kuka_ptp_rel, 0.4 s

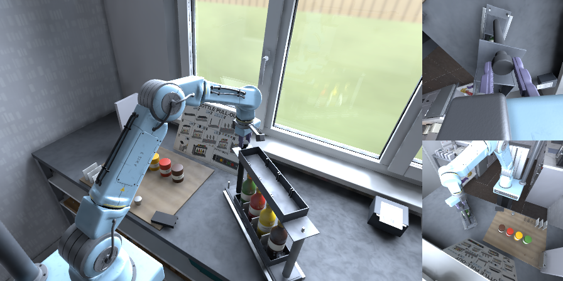R joints 2 39 -19 75 -10 81 -122, 640 -127 312, 0 0 -100, 97 -23 0, 31. Torso joints 587. Base. Camera -81 -438 886, 69 43 -58, 54 -84 1

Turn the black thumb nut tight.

PTP_REL {A1 -6.99, A2 3.18, A3 -11.94, A4 -1.97, A5 7.27, A6 3.23, A7 42.65}
GRIP(0.7)
SET_torso({t1 1.2})
